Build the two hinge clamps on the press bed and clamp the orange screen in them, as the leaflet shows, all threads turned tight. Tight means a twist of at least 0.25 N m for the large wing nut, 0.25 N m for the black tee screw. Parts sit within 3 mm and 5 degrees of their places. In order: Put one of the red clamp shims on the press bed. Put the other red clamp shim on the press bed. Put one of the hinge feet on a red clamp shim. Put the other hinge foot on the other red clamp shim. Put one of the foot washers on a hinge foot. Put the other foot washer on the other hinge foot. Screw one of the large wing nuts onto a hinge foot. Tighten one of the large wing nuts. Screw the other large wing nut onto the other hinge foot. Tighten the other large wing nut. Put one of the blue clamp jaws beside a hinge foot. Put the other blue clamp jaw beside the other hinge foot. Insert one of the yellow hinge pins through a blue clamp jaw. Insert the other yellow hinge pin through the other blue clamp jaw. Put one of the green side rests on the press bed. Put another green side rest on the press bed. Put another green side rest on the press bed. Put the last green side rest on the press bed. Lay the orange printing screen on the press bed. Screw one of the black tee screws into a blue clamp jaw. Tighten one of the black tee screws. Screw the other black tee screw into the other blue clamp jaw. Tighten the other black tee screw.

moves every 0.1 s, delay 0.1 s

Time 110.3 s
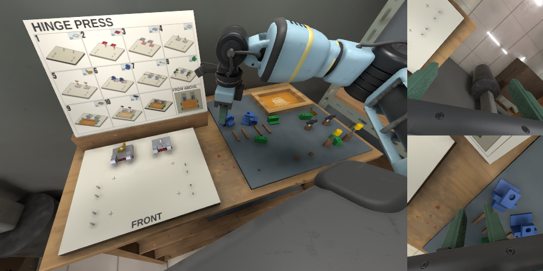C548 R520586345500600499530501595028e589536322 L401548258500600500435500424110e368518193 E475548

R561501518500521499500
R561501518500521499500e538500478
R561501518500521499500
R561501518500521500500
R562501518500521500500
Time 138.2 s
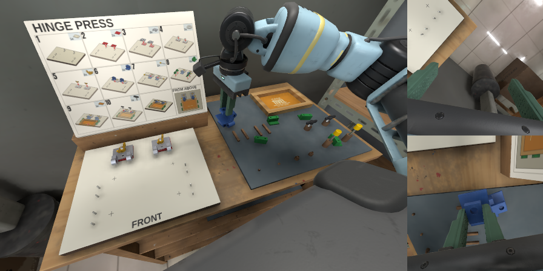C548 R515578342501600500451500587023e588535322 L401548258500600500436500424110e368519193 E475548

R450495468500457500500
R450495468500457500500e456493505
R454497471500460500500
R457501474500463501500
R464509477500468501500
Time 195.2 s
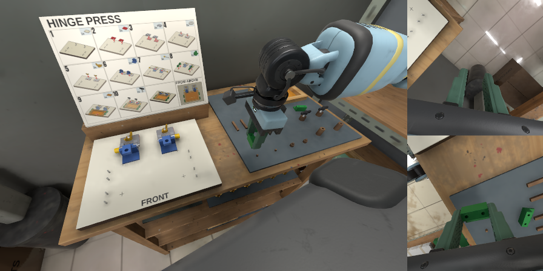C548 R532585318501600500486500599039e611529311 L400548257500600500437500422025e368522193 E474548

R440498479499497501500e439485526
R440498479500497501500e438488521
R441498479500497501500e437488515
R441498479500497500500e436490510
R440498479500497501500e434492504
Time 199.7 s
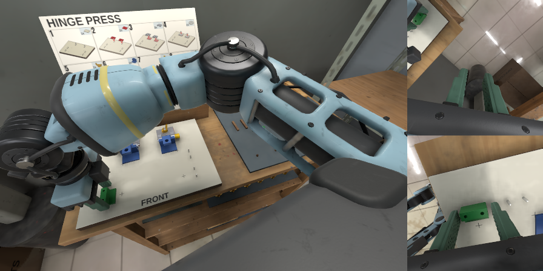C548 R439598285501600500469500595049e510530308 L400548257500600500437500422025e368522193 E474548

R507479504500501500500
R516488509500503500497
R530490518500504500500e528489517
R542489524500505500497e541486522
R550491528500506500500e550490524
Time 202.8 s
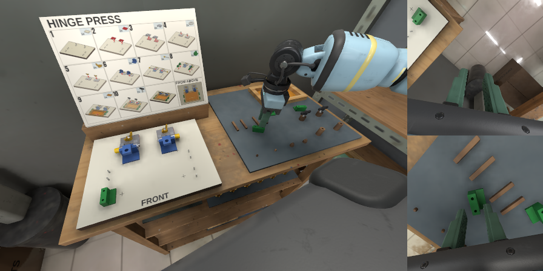C548 R551594347501600499519500598027e616534308 L400548257500600500437500422025e368523193 E474548

R499512500
R499514500
R500512500
R500510499
R500508500
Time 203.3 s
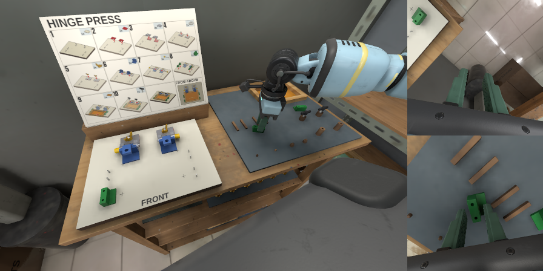C548 R551600347501600499519501598027e616535308 L400548257500600500437500422025e368523193 E474548

R500505500
R500503500
hold
hold
hold
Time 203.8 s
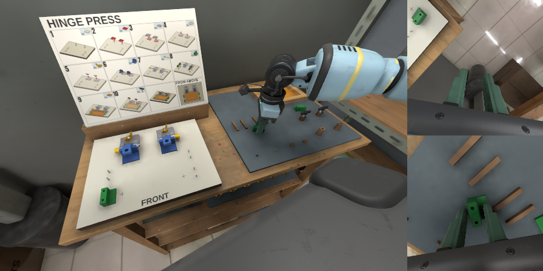C548 R551602347501600499519500598027e615536308 L400548257500600500437500422025e368523193 E474548

R500500500500500500473
hold
hold
hold
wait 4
R500490500
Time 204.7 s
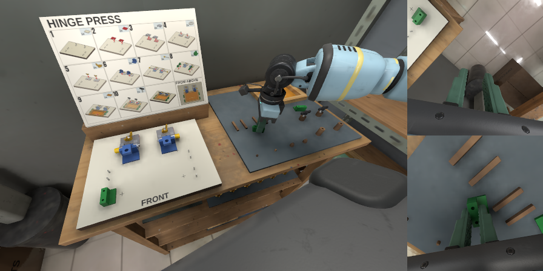C548 R551602347501600499519501598012e615536308 L400548257500600500437500422025e368523193 E474548

R499481499500499500500
R494481495500493500500
R487486489500486500500
R475487481500474500500
R465486474500464500500e484489511
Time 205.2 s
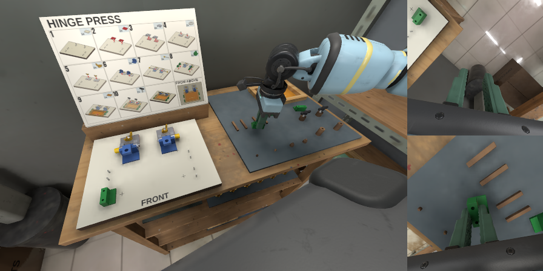C548 R547595344501600500504500600012e615534308 L400548257500600500437500422025e368523193 E474548

R460489468500458500500e477485514
R457493465500455500500
R456496465499455500500
R456497465499454500500
R456497466499455500500e462491517
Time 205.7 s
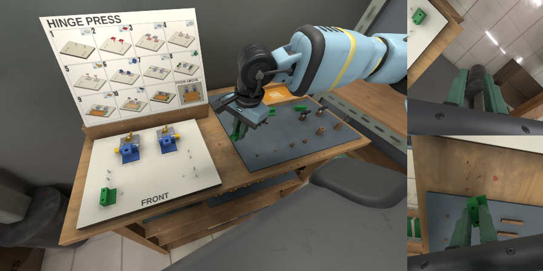C548 R525590326501600500430501572012e602528316 L400548257500600500437500422025e368523194 E474548

R456497466500455500500e457491516
R457498466500456500500e455493514
R459500467499457501500e455496511
R465505472499462500500e459498508
R471508478500469500500
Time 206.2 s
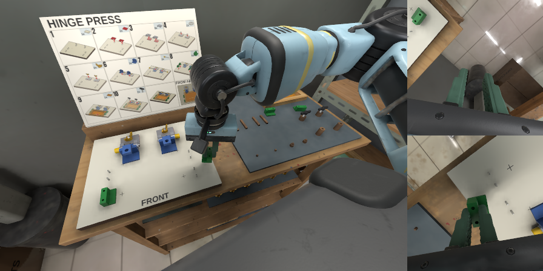C548 R502589309501600500400501498012e579525324 L400548257500600500437500422025e368522193 E474548

R479508484500479501500
R487506490500487501500
R495504495
R499501499500498500500
R500500500
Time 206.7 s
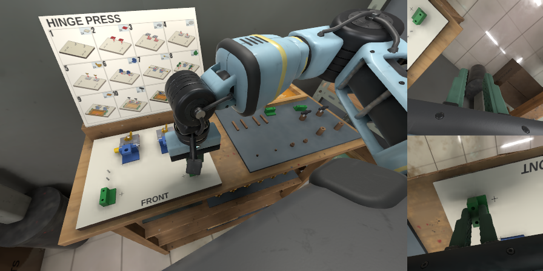C548 R494592302500600500405500469012e566526326 L400547257500600500437500422025e368522193 E474548

hold
hold
R500502500
R500503500
R500504500
R500504500
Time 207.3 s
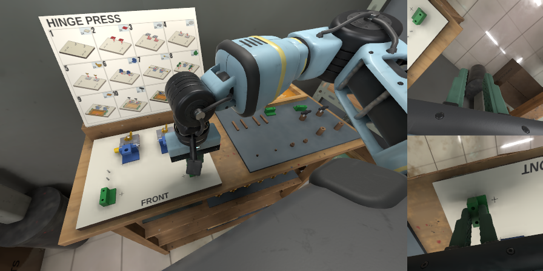C548 R494593302500600500405500469012e566526326 L400547257500600500437500422025e368522193 E474548

R500505500
R500506500
R500506500
R500505500
R500506500
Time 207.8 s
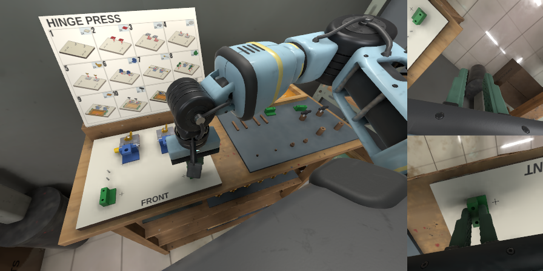C548 R494596302500600500405500469012e566528326 L400547257500600500437500422025e368522193 E474548

R500506500
R500504500
R500503500
hold
hold
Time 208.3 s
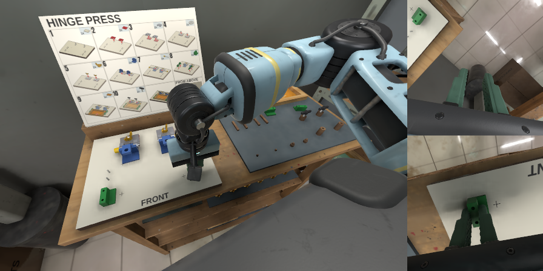C548 R494598302500600500405500469012e565529327 L400547257500600500437500422025e368522193 E474548

hold
R500500500500500500510
hold
hold
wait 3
R500488500
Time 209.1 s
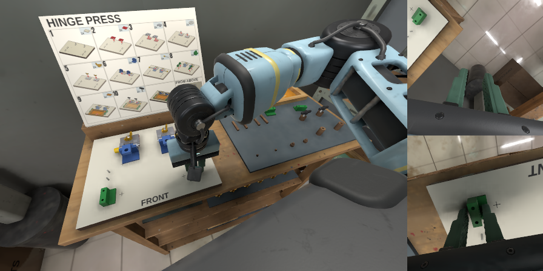C548 R494598302500600500405500469022e565529327 L400547257500600500437500422025e368522193 E474548

R501477501500501500500
R506479506500504500500e511486497
R514487513500509500500
R525490524500516500500
R535490533499522500500
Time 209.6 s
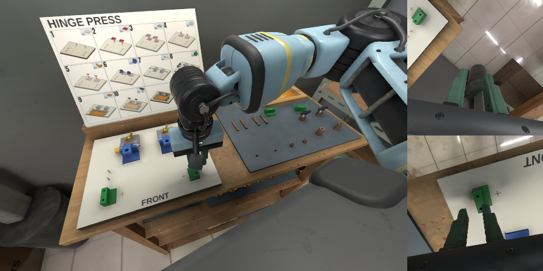C548 R497591305500600500403500475022e570525326 L400548257500600500437500422025e368523194 E474548

R541492539500526500500
R544496542500528500503e547503486
R545499543500529499500
R545500544500530499500
R545501544500529500500
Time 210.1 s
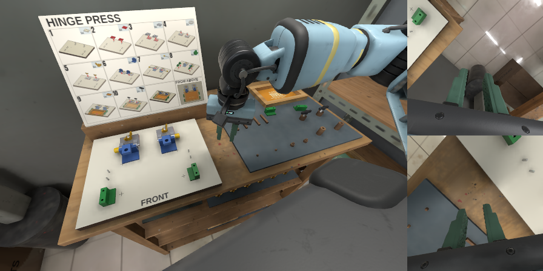C548 R519587325500600499403500523025e595526319 L400547257500600500437500422025e368522193 E474548

R545502543500529500500e529506485
R546501544501529499500
R545500544501529499500
R545503543500529499500
R544502542500529500500
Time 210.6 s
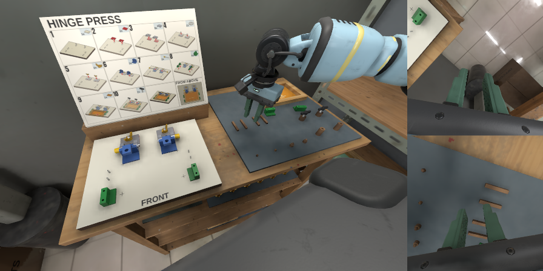C548 R543588349501600499429501571025e610531312 L400548257500600500437500422025e368523194 E474548

R541504540501527500500
R537506536501524500500e502500498
R530509529501519499500
R523510524501515499500
R517510517500511500500
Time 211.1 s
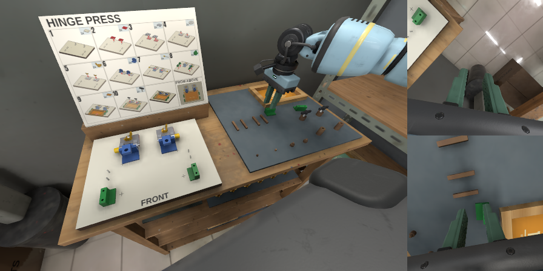C548 R564591369500600499469501595025e613533310 L400547257500600500437500422025e368522193 E474548

R511507511500507500500
R505503505
R501501502501501500500
hold
hold
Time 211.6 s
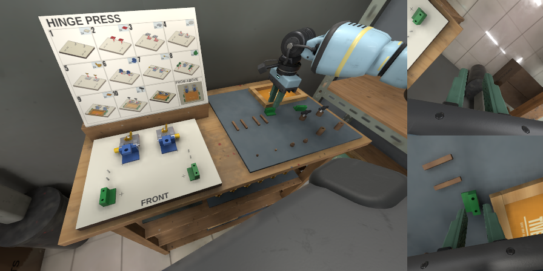C548 R569594374500600499480501598025e612534311 L400547257500600500437500422025e368522193 E474548

R500503499
R499507499
R499511499
R500513500
R500514500
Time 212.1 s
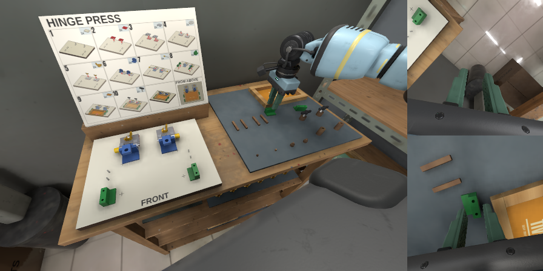C548 R569597374500600499481501598025e612535311 L400547257500600500437500422025e368522194 E474548

R500511500
R500508500
R500505500
hold
hold
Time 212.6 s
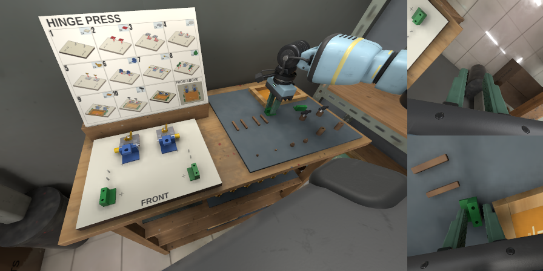C548 R569602374500600499481501598025e612536311 L400547257500600500437500422025e368522193 E474548

R500500500
hold
R500500500500500500474
hold
hold
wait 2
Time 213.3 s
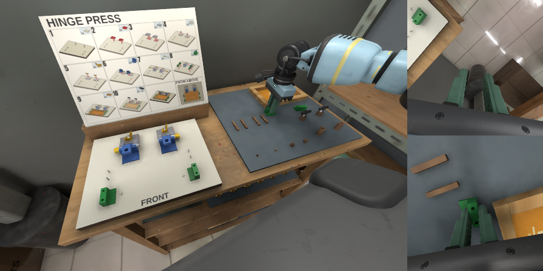C548 R569602374500600499481501598012e612537311 L400547257500600500437500422025e368522193 E474548

hold
R500493500
R499486499
R494484496500498500500
R486485492500495500500
R475479487500491500500
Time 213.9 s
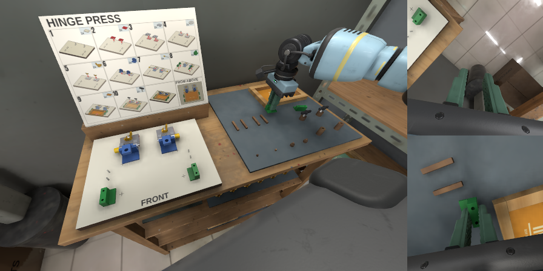C548 R567597373500600500479501598012e612535311 L400547257500600500437500422025e368522194 E474548

R465473482500487500500
R457474476499485499500e487486507
R452480474499483500500e483485509
R449488473499482500500
R448494471500481500500
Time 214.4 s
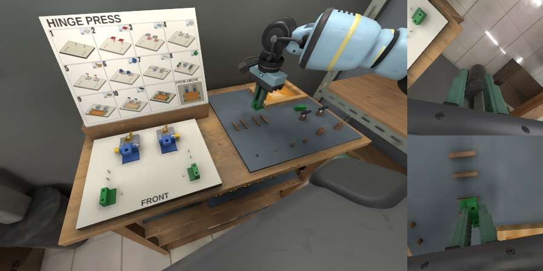C548 R546585361501600500454501589012e607530314 L400547257500600500437500422025e368522193 E474548

R447497471500481500500
R446498471500481501500
R446498471499481501500e467492513
R447498470499481500500e463490512
R447498470500481500500e459491511
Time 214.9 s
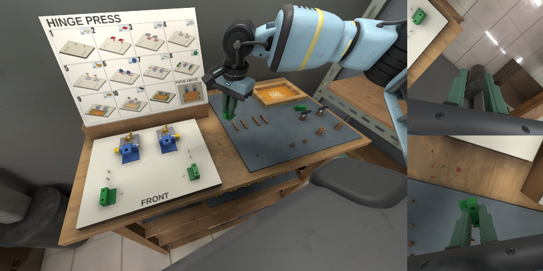C548 R518584346501600499426501567012e592527321 L400548257500600500437500422025e368523194 E474548

R446498471500481500500e456495510
R446497472500481501500e455494507
R446498471500481501500
R447498470500481500500
R447497471500481500500
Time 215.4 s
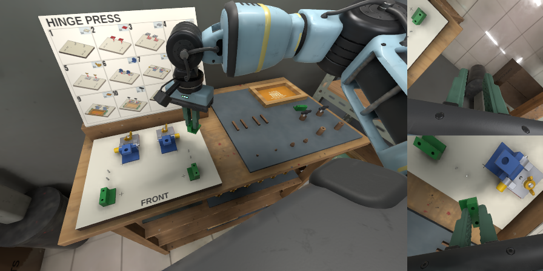C548 R489582330501600500407501536012e567522325 L400547257500600500437500422025e368522193 E474548

R447498471500481500500
R447498471500481501500e446497491
R447498471500482501500
R448499472500482501500
R453504474500483500500
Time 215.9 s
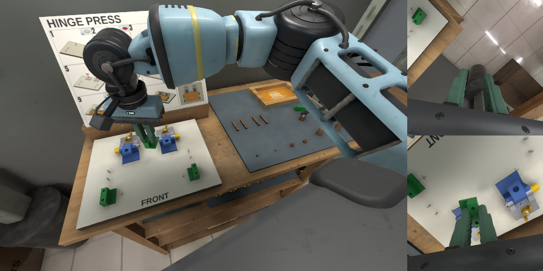C548 R460581315501600500400501502012e539522322 L400548257500600500437500422025e368522194 E474548

R459508478500486500500
R466513481500488501500
R471517484500489501500
R474519486500490501500
R476518487500492500500
